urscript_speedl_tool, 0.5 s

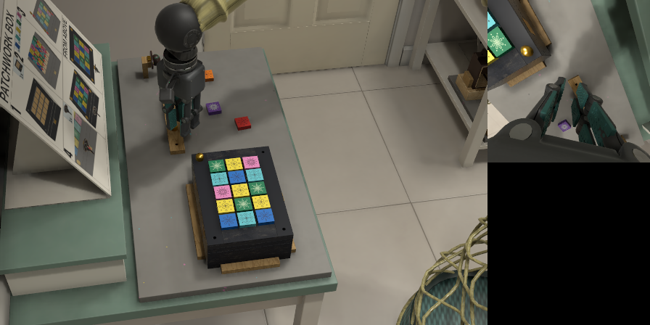R -90 1001 1033, 0 100 -1, -82 0 58, 23. Camera 1916, 3 74 68, 100 -3 0

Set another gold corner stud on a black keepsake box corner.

speedl(in_tool([-0.062, 0.100, 0.082, 0.00, -0.01, 0.00]), a=5)
rq_move(203)
